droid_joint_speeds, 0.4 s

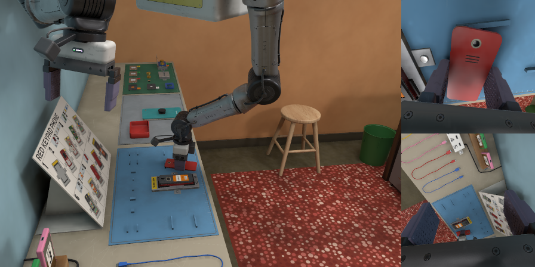R joints 73 -11 -74 70 -125 100 41, 527 168 517, 20 -3 -98, 52 -84 13, 94. L joints -22 2 -60 71 -16 -56 7, -7 -52 19, -4 -9 -99, -86 -51 8, 52. Torso joints 679. Base. Camera 879 695 771, -71 -52 -48, -60 80 2

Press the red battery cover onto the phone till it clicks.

[0.00, 0.00, 0.00, 0.00, 0.00, 0.00, 0.00, 0.00, -0.04, 0.11, 0.04, 0.27, 0.10, -0.06, -0.05, 0.49, 0.000, 0.000, 0.000, 0.000]
